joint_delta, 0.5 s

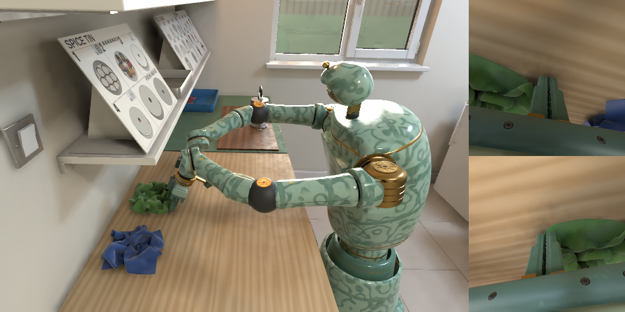R joints 113 5 -108 52 -114 75 -151, 745 -61 19, 37 0 -93, 0 100 0, 2. L joints 102 9 -84 55 92 -89 75, 745 75 17, 38 -1 -93, -1 100 -1, 2. Torso joints 152. Base. Camera 513 913 676, 2 -88 -47, -100 -3 2

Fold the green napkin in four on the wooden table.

R528542494601484510554502 L509542496598515464566501 B500500500
